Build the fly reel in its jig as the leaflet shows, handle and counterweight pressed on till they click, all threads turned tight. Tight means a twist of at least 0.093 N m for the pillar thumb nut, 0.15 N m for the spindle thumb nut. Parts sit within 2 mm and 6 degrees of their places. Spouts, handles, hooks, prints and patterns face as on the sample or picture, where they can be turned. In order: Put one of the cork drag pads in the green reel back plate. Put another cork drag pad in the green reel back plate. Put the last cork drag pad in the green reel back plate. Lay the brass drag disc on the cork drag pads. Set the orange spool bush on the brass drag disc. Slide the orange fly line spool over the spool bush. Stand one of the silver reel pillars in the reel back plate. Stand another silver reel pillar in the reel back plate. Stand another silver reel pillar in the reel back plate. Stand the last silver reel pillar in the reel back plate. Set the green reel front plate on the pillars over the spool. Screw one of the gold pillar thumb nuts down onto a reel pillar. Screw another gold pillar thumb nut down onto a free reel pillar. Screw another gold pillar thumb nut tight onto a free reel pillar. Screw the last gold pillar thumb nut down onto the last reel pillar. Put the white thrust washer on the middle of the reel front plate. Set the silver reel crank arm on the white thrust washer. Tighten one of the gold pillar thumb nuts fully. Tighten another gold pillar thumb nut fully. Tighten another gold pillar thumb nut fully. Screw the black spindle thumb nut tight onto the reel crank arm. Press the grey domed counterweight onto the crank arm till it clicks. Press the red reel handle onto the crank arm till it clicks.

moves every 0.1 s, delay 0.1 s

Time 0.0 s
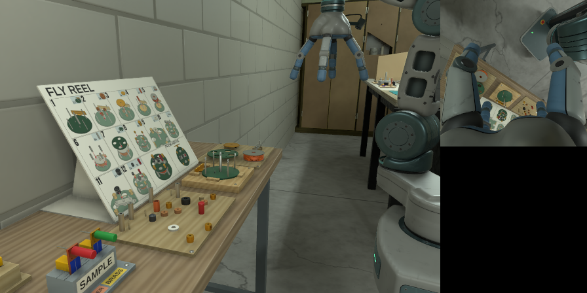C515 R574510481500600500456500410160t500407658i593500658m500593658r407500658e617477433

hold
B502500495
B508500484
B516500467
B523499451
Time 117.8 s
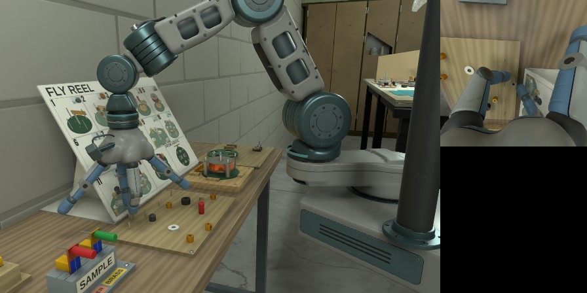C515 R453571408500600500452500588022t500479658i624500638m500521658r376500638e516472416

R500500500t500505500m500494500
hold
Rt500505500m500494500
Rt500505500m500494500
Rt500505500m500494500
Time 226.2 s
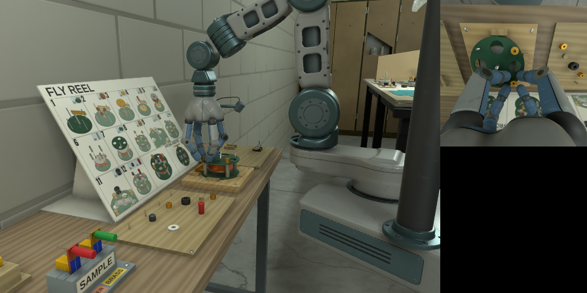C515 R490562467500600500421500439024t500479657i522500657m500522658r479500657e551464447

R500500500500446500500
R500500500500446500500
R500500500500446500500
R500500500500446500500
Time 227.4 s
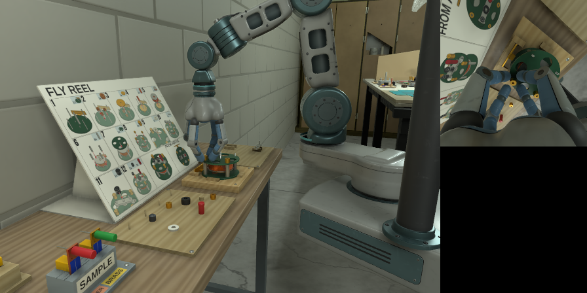C515 R490562467500600500586500448024t500479657i522500657m500522658r479500657e553464455

Rt500504500i495500500m500495500r504500500
hold
Rt500504500i495500500m500499499r504500500
Rt500504500i495500500m500500499r504500500
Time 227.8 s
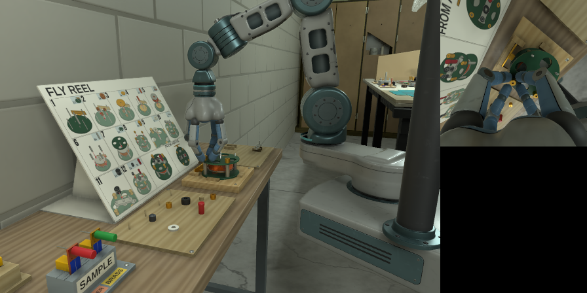C515 R490562467500600500585500448019t500482657i517500657m500520658r482500657e553464455

Rt500504500i495500500r504500500
Rt500505500i495500500r504500500
Rt500501500i499500500m500499500r501500500
Rt500504498i494500497m500494498r506500497
Rt500507495i488500493m500488494r512500493
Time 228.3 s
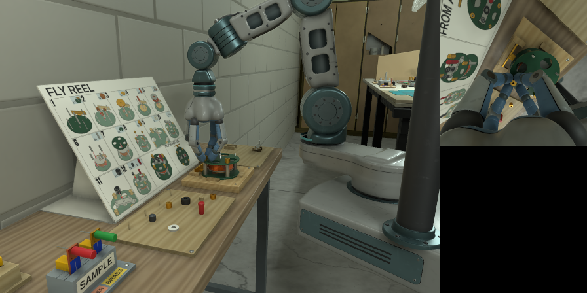C515 R490562467500600500585500448016t500485658i514500658m500520657r484500658e553464455

Rt500510494i484500490m500485492r515500491
R500500500500502500500i485500491m500489494
R500499500500512500500t500508496i486500492m500491496
R500499500500525500500
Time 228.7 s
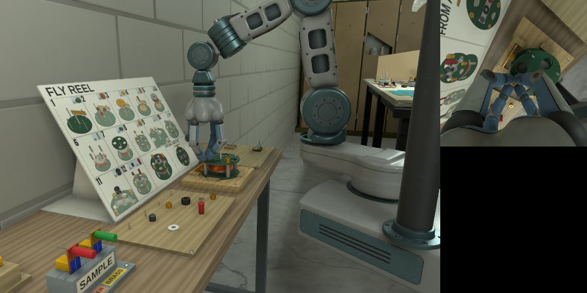C515 R490562467500600500584500445008t500487656i513500657m500514655r486500656e553464455

R500499500500539500500
R500499500500549500500
R500499500500554500500
R500499500500555500500e498499489
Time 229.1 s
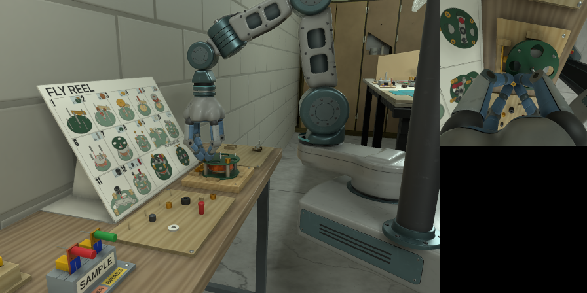C515 R490562467500600500538500408008t500487656i513500657m500514655r486500656e552464453

R500499500500555500500
R500499499500555500500
R500499500500555500500
R500499500500555500500
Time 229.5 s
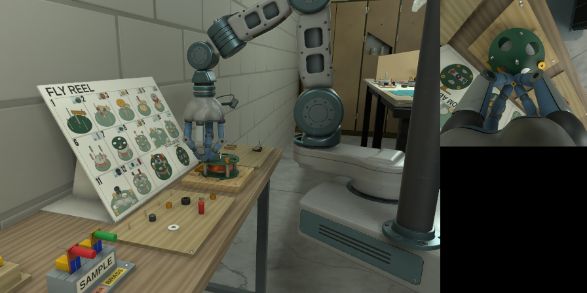C515 R490562467500600500460500408008t500487656i513500657m500514655r486500656e551464449

R500499500500554500500
R500499500500554500500
R500499500500555500500
R500499500500555499500
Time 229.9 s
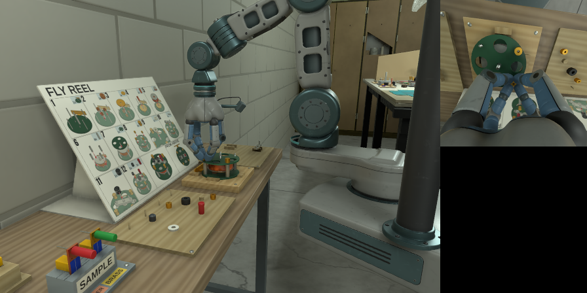C515 R490562467500600500406500465008t500487656i513500657m500514655r486500656e550464445

R500499500500555499500
R500499500500555500500
R500499501500555500500
R500499501500555500500
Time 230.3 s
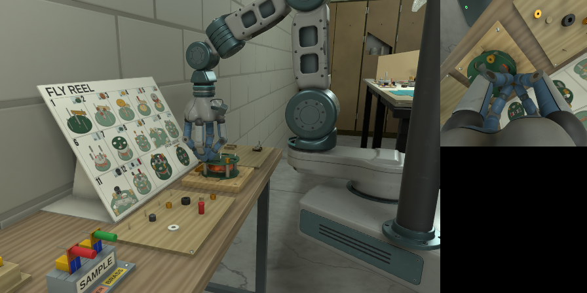C515 R490562467500600500410500544008t500487656i513500657m500514655r486500656e548464441

R500500500500555500500
R500499500501554500500
R500499500500554500500
R500499500500555500500
